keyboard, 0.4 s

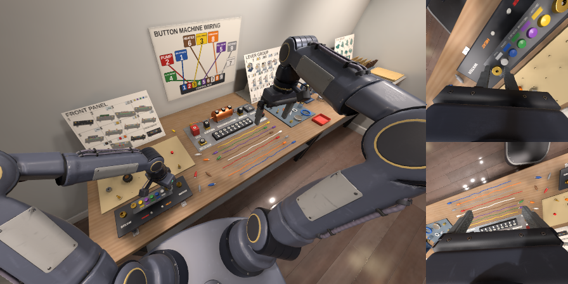R 222 349 423, 0 100 0, -95 0 -31, 110. L -211 625 270, 0 100 0, -92 0 39, 29. Base. Camera 705, 0 75 66, 100 0 0

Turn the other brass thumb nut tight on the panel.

L> a1 e2 x29
